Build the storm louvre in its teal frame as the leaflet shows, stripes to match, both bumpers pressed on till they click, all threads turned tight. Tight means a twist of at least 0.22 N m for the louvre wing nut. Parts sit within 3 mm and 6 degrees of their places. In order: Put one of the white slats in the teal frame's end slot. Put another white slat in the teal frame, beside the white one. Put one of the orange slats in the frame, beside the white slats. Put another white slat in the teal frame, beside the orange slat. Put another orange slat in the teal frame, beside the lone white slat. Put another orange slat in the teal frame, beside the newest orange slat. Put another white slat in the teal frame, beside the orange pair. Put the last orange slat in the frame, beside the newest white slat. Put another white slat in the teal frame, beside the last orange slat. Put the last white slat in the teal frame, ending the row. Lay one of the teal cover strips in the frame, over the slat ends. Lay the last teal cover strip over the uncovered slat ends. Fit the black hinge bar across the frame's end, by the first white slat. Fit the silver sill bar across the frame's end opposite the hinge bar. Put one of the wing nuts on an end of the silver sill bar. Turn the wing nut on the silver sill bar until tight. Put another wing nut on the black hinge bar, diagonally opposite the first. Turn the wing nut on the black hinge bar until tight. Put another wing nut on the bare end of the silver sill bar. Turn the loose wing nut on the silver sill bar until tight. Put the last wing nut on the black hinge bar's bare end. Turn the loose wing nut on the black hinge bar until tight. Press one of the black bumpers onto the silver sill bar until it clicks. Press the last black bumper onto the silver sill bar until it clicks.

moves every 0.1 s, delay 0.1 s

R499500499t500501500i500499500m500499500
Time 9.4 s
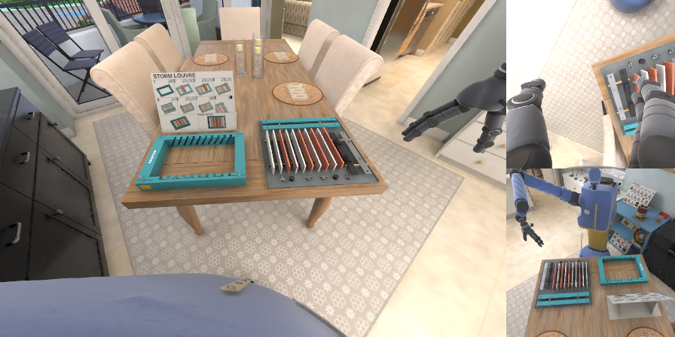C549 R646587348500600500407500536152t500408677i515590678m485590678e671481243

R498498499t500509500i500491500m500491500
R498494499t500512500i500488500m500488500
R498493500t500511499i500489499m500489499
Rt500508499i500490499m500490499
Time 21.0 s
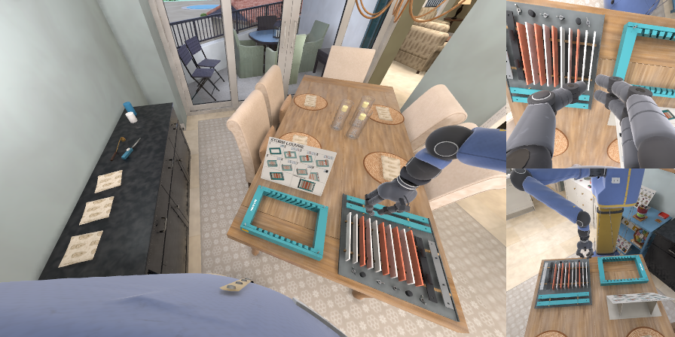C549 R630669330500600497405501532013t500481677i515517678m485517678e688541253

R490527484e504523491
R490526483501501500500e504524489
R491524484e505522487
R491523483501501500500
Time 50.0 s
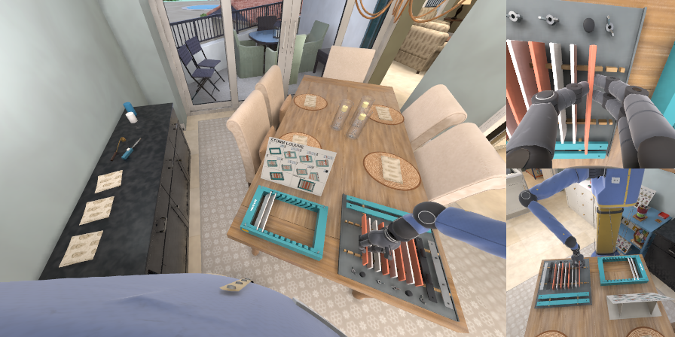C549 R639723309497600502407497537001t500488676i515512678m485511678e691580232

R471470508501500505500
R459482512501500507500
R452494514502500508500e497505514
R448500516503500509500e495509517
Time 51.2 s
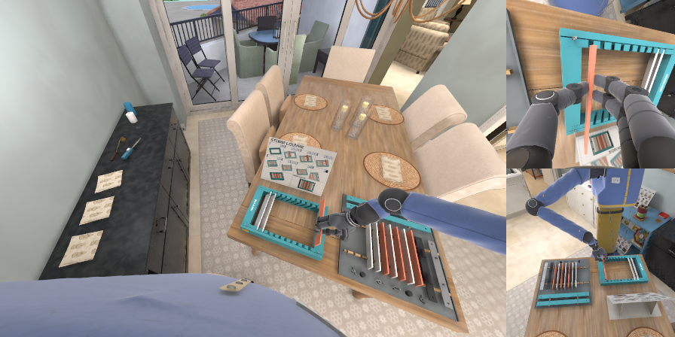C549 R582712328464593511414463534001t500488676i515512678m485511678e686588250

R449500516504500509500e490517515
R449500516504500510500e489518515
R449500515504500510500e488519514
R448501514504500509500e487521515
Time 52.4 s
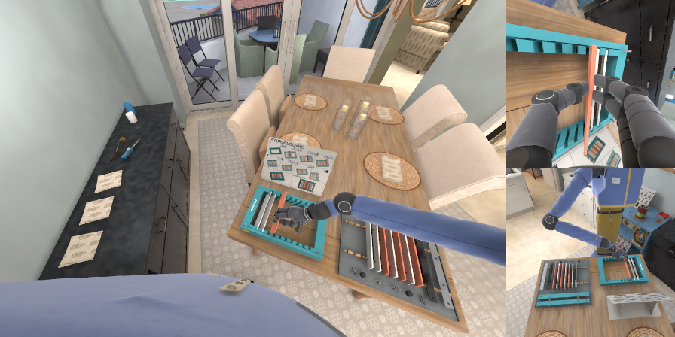C549 R535719342442579519426439530001t500488676i515512678m485511678e669612270

hold
hold
Ri500483492
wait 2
R499504499502500503500
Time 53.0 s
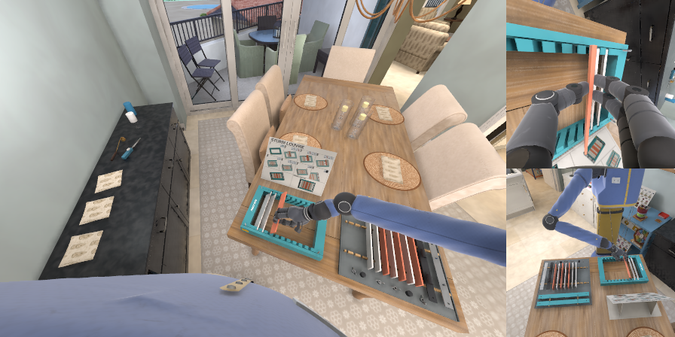C549 R535719343442579519426439530001t500488676i515511677m485511678e669612270

R499507500504500505500
R498508500
R497507500501501502500
R496508501
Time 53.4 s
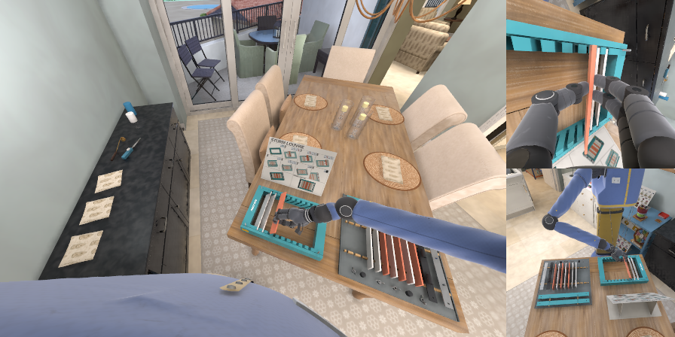C549 R535721343439576521429435528001t500488676i515511677m485511678e670614267

R496509502500500500500
R496509502
R496509501501500499500
R493511500502501499500
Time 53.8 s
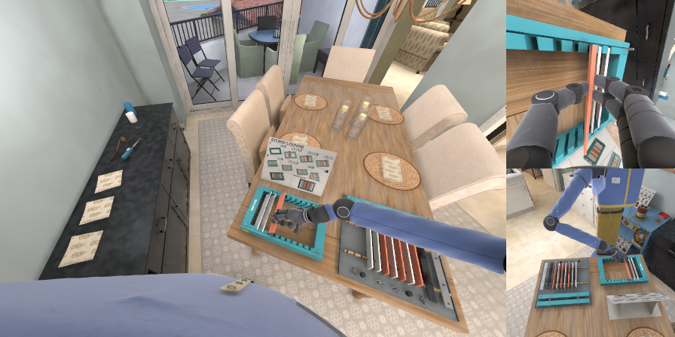C549 R534724344438576522430434528001t500488676i515511677m485511678e668617267

R490512501503502499500
R489513502
R491513502e494505505
R492512503
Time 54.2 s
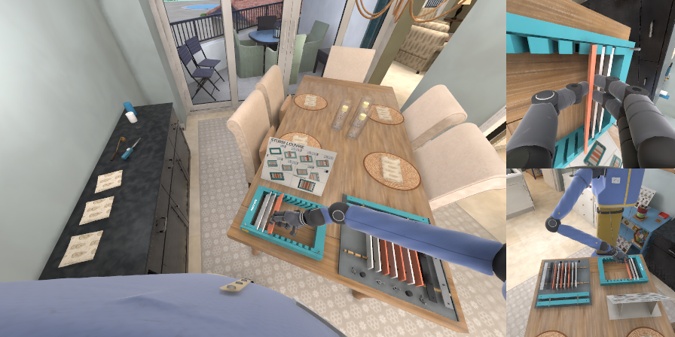C549 R530729345439576524430434527001t500488676i515511677m485511678e666621268

R492510502
R495507501
R497505501501500499500
hold
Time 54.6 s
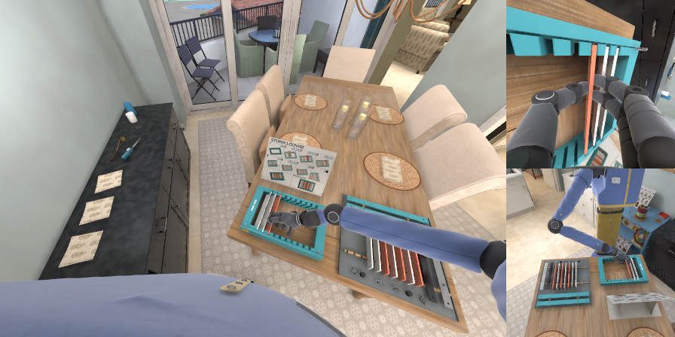C549 R528733346439576525430434527001t500488676i515511677m485511678e663624270

R498501499
hold
hold
Rt500515494i500487495m500488495
Rt500505498i500496498m500496498
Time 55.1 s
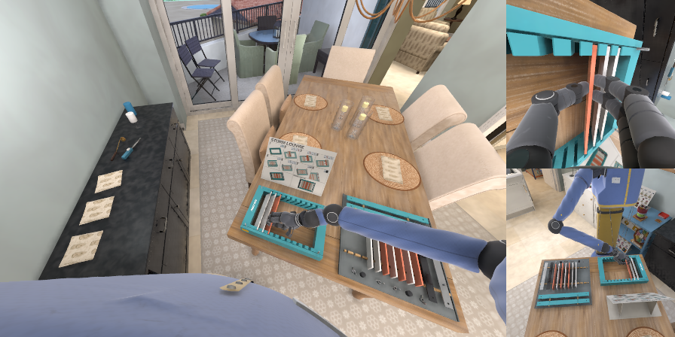C549 R527734346440576525429435527001t500488676i515511677m485511678e663624270

Rt500499500i500501500m500501500
Rt500498500i500502500m500502500
Rt500497500i500503500m500503500
hold
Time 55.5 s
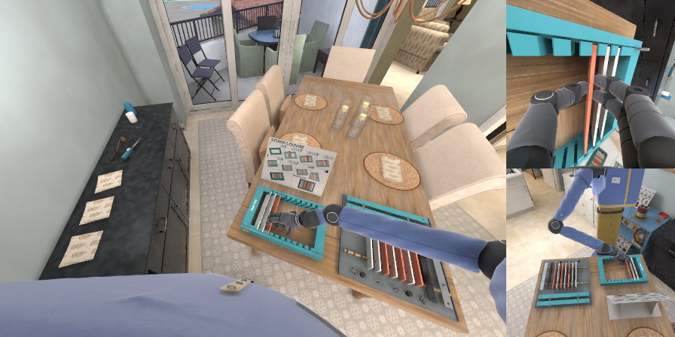C549 R527734346440576525429435527005t500486676i515513678m485513678e663624270

hold
Rt500499500i500501500m500502500
Rt500498500i500501500
Ri500501500
R500500499m500501500
R505493497i500501500
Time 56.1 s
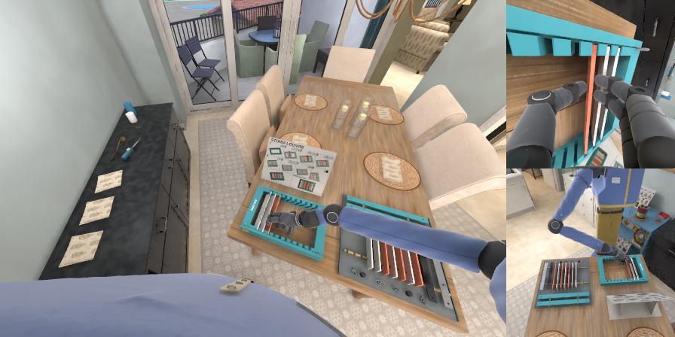C549 R527734346440576525429435527012t500482676i515516678m485516678e663624270

R513486494
R523481491499500499500
R530479488499500498500e523473485
R538482486498500496500
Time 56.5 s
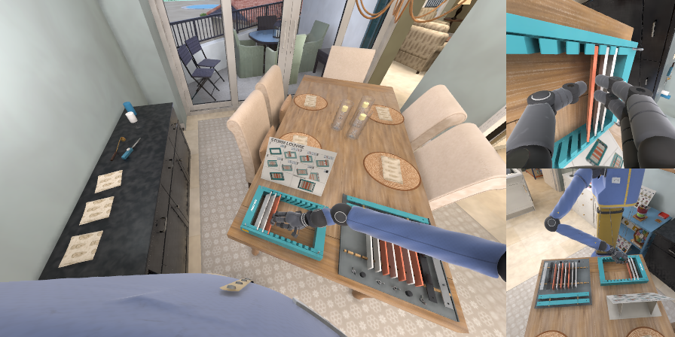C549 R535727343441576525429436527013t500482676i515517678m485517678e667620266

R542489484497500494500
R545494485497500493500
R546497485497499492500e518473483
R546498485496499492500e517473484
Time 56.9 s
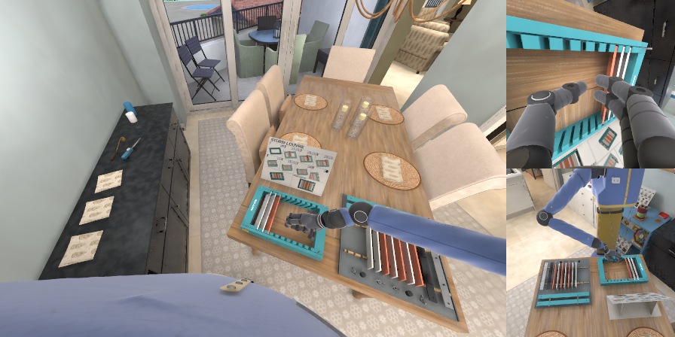C549 R553723337447582523424443530013t500482676i515517678m485517678e676609258

R548499485496500492500e516474483
R547499484496500492500e515475482
R546498484496500492500
R547499484496500492500
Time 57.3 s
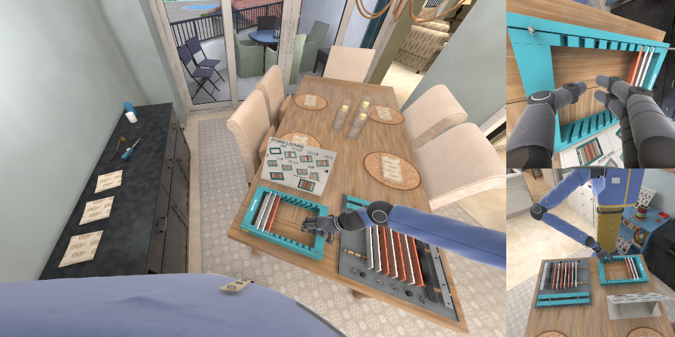C549 R574722330457588518418453532013t500482676i515517678m485517678e683599250

R547499484496500491500
R547498485496500491500e510479484
R546499485496500492500e509480484
R546499485496500492500e509480483
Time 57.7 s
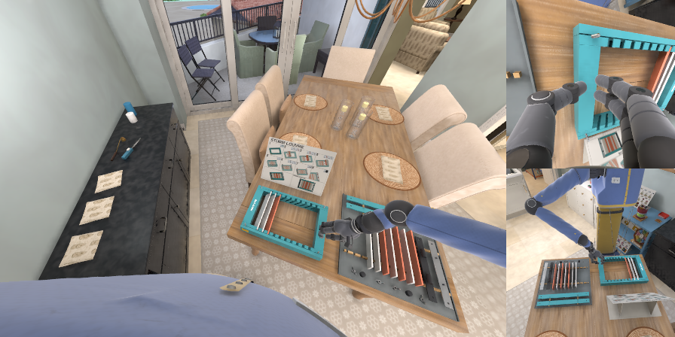C549 R595721323467593514413464534013t500482676i515517678m485517678e687591242

R546499484496500492500
R547498485496500491500
R547499484496500491500
R547499485497500491500
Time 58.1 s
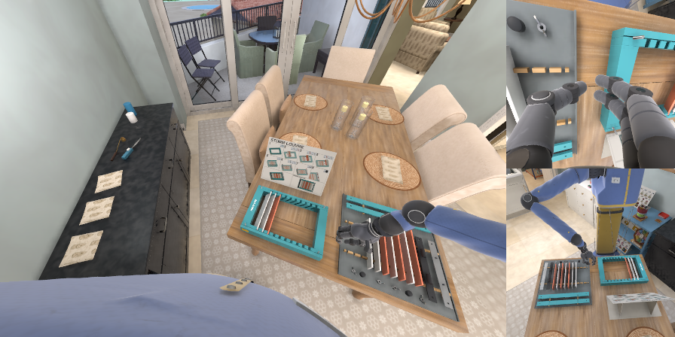C549 R615720317478597509410476536013t500482676i515517678m485517678e691584235

R546499485497500492500e505486484
R545499485496500492500e504487488
R546499485496500491500e504488487
R538505487497500493500e502493491
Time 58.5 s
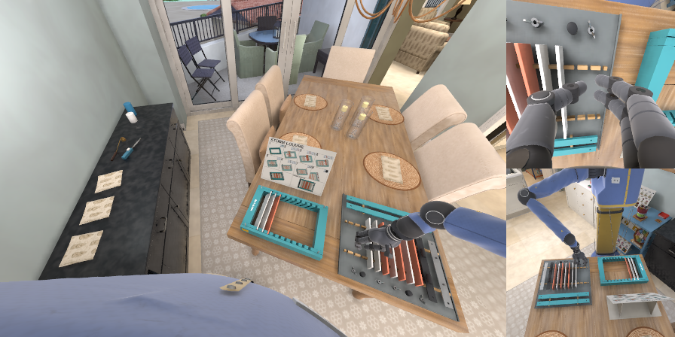C549 R636719310488599505408488537013t500482676i515517678m485517678e692579227

R530511489497500494500
R517515494
R507516498
R501511499
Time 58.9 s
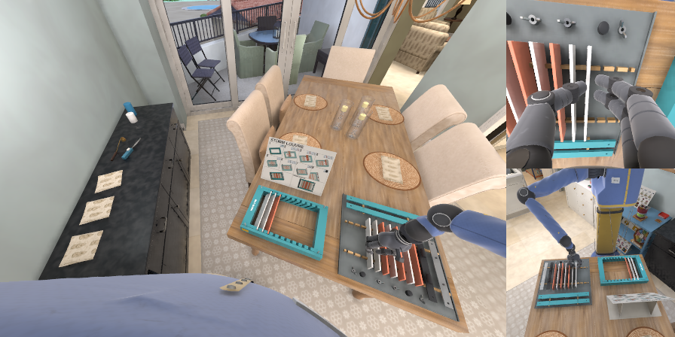C549 R647724306495600501407494537013t500482676i515517678m485517678e693578225

hold
hold
hold
hold
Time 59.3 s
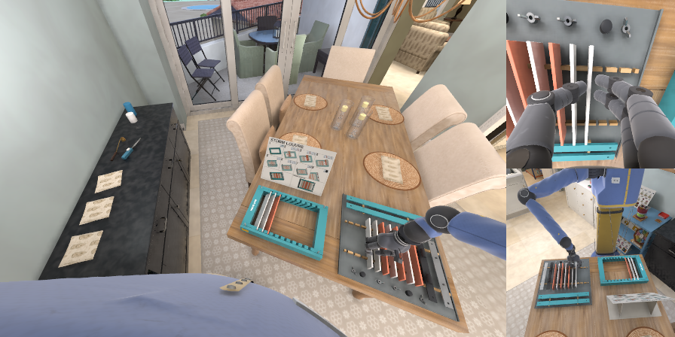C549 R648726306495600501407495537013t500482676i515517678m485517678e693579226

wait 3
R498506500500500498500
R498512500
R498514500
R499512500500500499500t500504500i500496500m500495500
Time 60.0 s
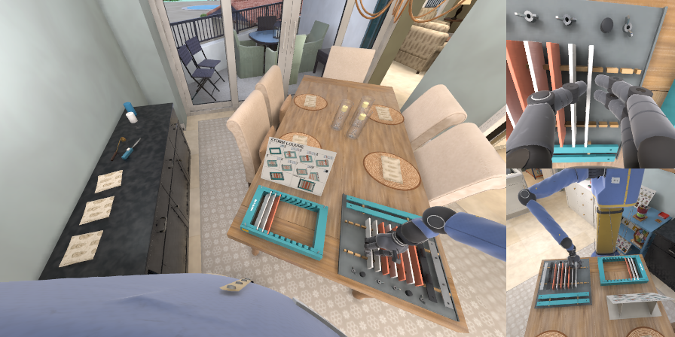C549 R647728307497600501407496537013t500482676i515517678m485517678e692581227

R499509499m500494500
R499506499t500504500i500495500
Rt500504500i500495500m500494499
Rt500499500i500495500m500499499
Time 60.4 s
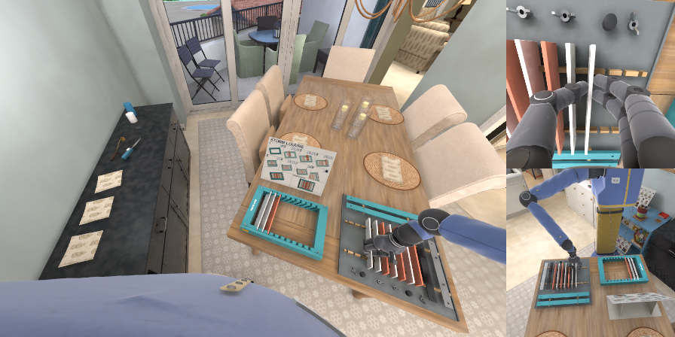C549 R647733306497600501407497537005t500485676i515513678m485513679e692583229

Rt500503499i500498499m500496499
Rt500512494i500492496m500490496
Rt500521490i500487493m500485493
Rt500522489i500485493m500483492
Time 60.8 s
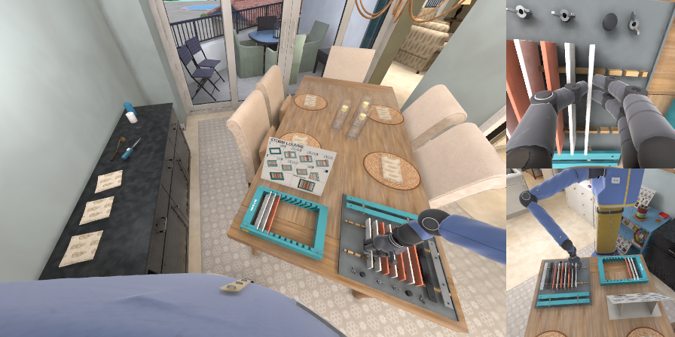C549 R647733306497600501407497537003t500486676i515511678m485511678e692583229

hold
hold
R498491500
R498481499
R499469499
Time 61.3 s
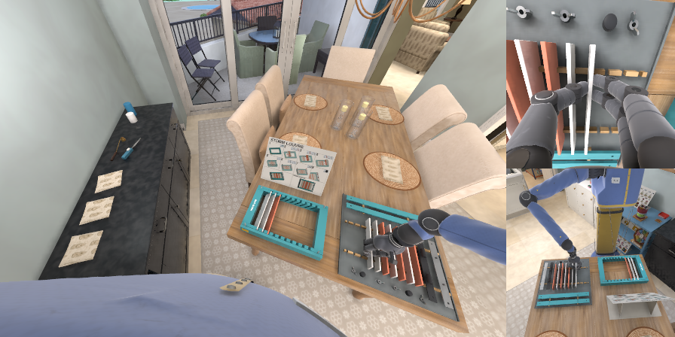C549 R647731306497600501407497537001t500487676i515510677m485510678e692582228

R497463500500500501500e504481490
R484463504500499503500e503483496
R471470508501499505500e502488500
R458482513502500507500
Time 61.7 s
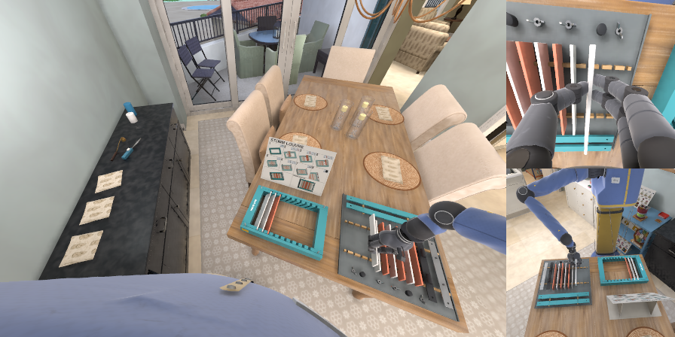C549 R645717307496600502407495537001t500487676i515510677m485510678e693576225

R452494515502500508500
R449500515502500509500
R448500516503500510500
R448500515503500510500e496509515
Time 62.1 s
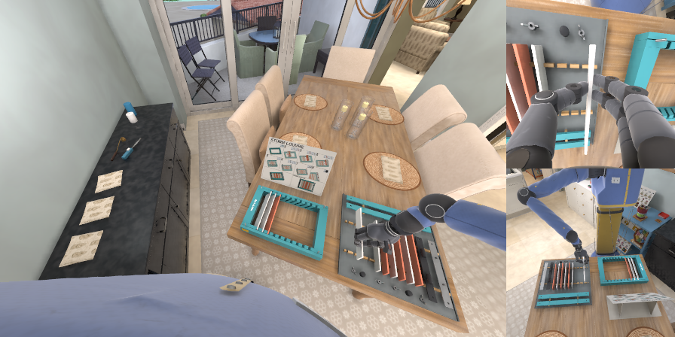C549 R626712313485599505408484536001t500487676i515510677m485510678e692578230

R448499515504500509500e496507516
R449499516504500509500
R448500515503500509500
R449500515503500510500
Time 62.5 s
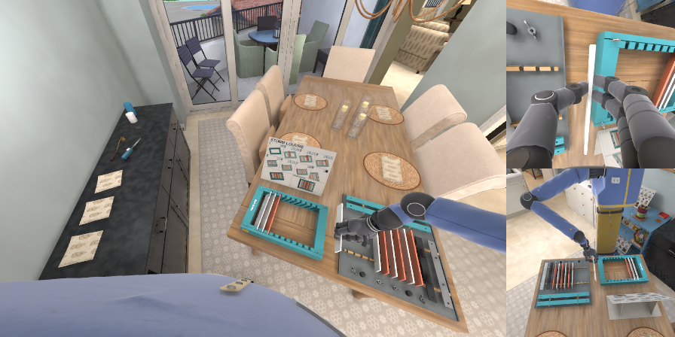C549 R604712320472596509411471535001t500487676i515511677m485510678e690582239

R448500516504500510500e493514515
R449500516504500509500
R448500516504500509500
R448501515504500510500
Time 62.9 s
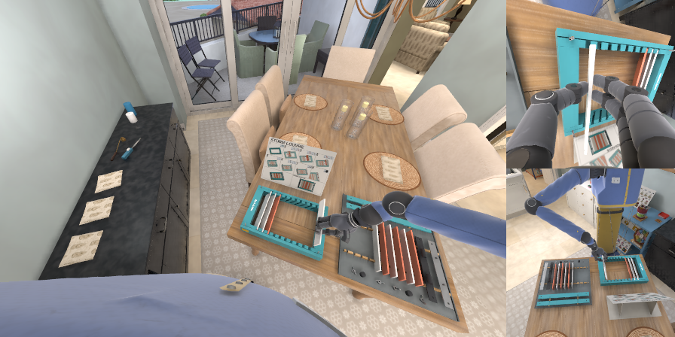C549 R582712327460591513416458534001t500487676i515511677m485510678e686589247

R448500515504500510500e489517517
R449501515503500509500
R450502516503500509500
R456508513503500507500
